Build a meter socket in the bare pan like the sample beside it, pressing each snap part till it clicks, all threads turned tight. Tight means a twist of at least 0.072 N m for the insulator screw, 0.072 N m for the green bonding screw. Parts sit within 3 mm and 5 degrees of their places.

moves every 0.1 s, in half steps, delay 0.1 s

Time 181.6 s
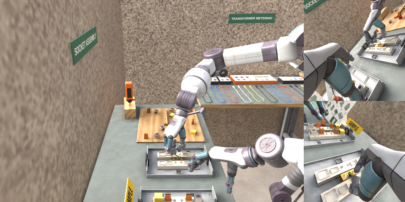C524 R525677490511598481422497437002t524542633i527575635m509554592e592600615 L549657427470595507580529448119t521514652i530370654m506370654e659573330

R500518500e502504498
R502512500
R500504500
hold
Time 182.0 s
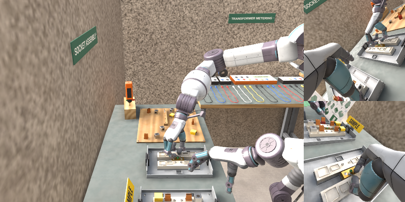C524 R525680490510598481422496437002t524542633i527575635m509554592e592601615 L549657427469595507580529448119t521514652i530370654m506370654e659572330

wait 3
Rt500503500i500497500
Rt500505500i500495500
hold
Rt500504500i501495500
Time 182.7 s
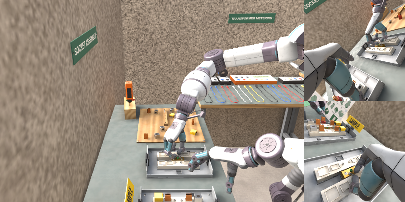C524 R525680490511598481422496437000t524545633i527572635m509554592e592601615 L549657427470595507580529448119t521514652i530370654m506370654e659573330

Rt500503500i501495500
Rt500503500i501495500
R500496500t500503500i500497500
R500488500t500499500i500499500
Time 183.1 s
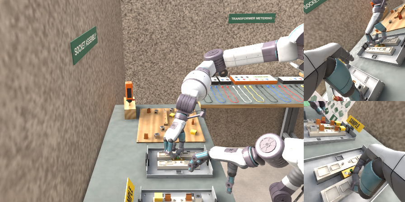C524 R525680490511598481422496437000t524548633i528567636m509554592e592601615 L549657427470595507580529448119t521514652i530370654m506370654e659573330

R500476500t500501499i500498498m500500499
R500470500t501503498i501496498m500499496
R501468516
R502470544500498500500m500500496
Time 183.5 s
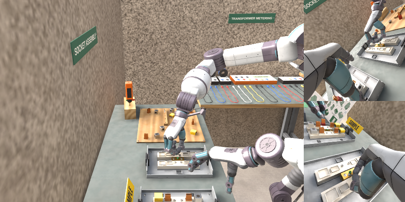C524 R525676490511598481422496437000t524548633i528566635m509554591e592600616 L549657427470595507580529448119t521514652i530370654m506370654e659573330

R501478575500496502500m500500496e528468556
R503488597500494502500m500500496e538468566
R503498609502494500500m500500496e545474569
R504500611e551480566
